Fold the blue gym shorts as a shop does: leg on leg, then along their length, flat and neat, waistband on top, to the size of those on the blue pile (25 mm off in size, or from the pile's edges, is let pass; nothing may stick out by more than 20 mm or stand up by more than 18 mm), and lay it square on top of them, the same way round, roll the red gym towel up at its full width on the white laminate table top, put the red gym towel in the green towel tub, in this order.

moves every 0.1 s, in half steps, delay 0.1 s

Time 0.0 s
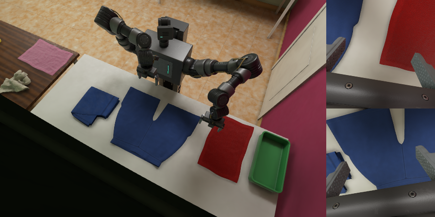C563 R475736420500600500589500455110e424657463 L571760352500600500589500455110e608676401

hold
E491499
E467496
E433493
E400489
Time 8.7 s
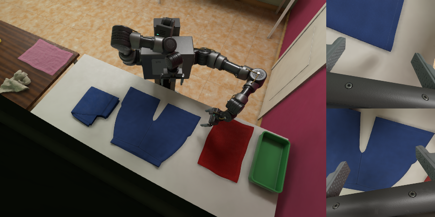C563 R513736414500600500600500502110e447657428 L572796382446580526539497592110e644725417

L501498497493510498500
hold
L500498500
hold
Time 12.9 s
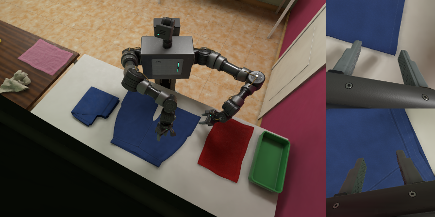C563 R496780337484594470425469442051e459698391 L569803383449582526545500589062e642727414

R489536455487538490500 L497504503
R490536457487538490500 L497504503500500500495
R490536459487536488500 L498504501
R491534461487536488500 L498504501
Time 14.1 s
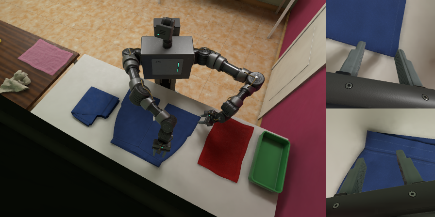C563 R491800313480589460403488521051e466723384 L568806383449582526545500590050e641729414

R497512486490522491500
hold
L499500503
hold
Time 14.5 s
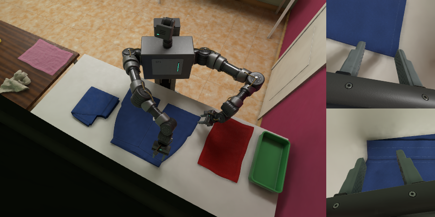C563 R490802311479588458406494534051e466725384 L568806383449582526545500589050e641729414

hold
R500508496500502500500 L497506503500500500497
R499516492499506498500 L495512508500500500496
R500522489499508496500 L494516511
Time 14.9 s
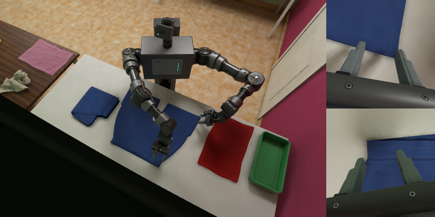C563 R490803310479588458407494535051e467727384 L567806384449582526545500590047e641730414

R500520489498508494500 L494514511
R500520489499508496500 L492514512
R498520490499508496500 L491514510500500500496
R500520489499508496500 L494516511
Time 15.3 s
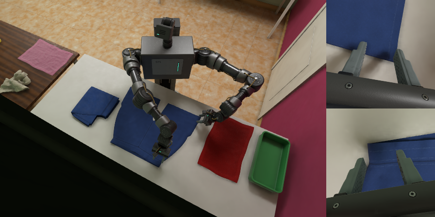C563 R490807308479588458408497540051e469731384 L566809386449582526545500589046e642731414

R498518490499508496500 L494514511
R499516492 L497512508
R498514494 L497508503
R499514496 L498508501
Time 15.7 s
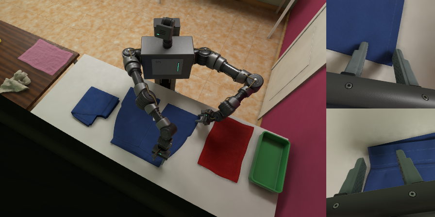C563 R490810306479589459410499544051e473736385 L565812388449582526545500589042e642733414

R499512496 L498508501
R499510498 L498508501
R497512499 L498508501
R497512499 L500508500
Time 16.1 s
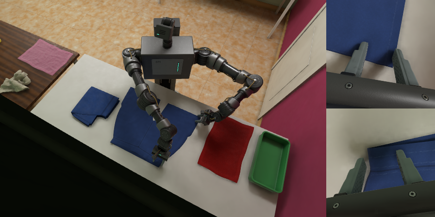C563 R490813306479589459410499544051e474738385 L564814388449582526545500589042e642734413

R497512497 L500506500
L498504501
hold
hold
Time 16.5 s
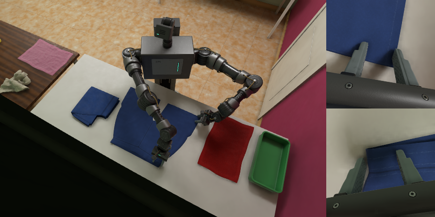C563 R490815305479589459410499544051e475740386 L564815388448582526545500589042e641735413

hold
R502502499
R502504499 L500504500
hold
R500504500499500498493 L499506498497500499492
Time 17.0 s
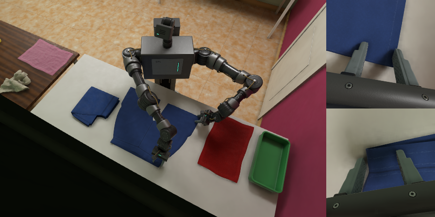C563 R490815305479588459410499544051e475740386 L564815388448582526545500589042e641735413

R498506501
R496504501500500500486 L499506496500500500490
R496504500 L498506494500500500496
R496506500500500500490 L498506494500500500490
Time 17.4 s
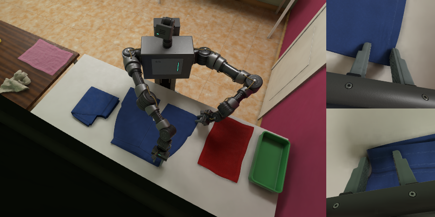C563 R489815306479588458410499545037e473739385 L564815388449582526545500589031e641735413

R496504500499500498490 L498506494
R496504501499500498496 L496506495500500500497
R494506502
R494506500502500499492 L498506494499500498493
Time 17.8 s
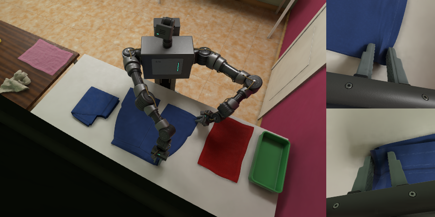C563 R488815306479588458410500545024e470738384 L564815387448582526545500589021e640735412

R494506500 L498506494
R496506500500500500494 L498506494500500500495
R494504500 L498506494
R494506502500500500493 L498506494500500500497
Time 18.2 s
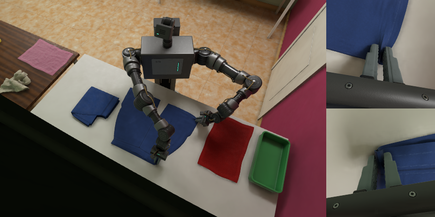C563 R487815307479588458411500545013e469737384 L563815387449582526545500589010e640735411

R494506500502500499494 L498506494
R494506500502500499495 L499506496
R494506500502500499495 L499506496
R494506502500500500495 L499506496
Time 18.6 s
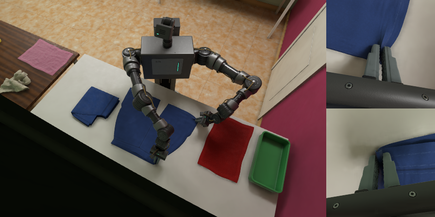C563 R487815307479588458410500545009e467737383 L563815386448582526545500589007e639735411

R496506500500500500495 Le497494497
R497506499500500500495
R497506499503500501495
hold
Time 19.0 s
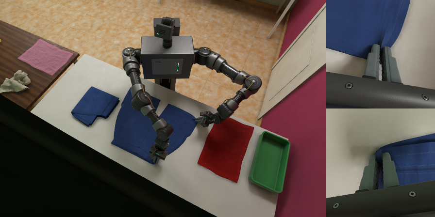C563 R486815307479588458411500545009e466736383 L563815385448582526545500589007e639734410

R497506499500500500500
hold
hold
L499506498
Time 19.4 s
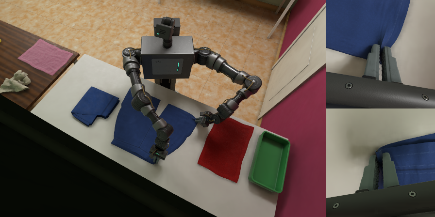C563 R486815307479588458411500545009e466736383 L563815385448582526545500589006e639734410

hold
hold
R497500499 L494496500499500498500
R497494499503500501500 L490484502
R496488500 L485472506497500499500
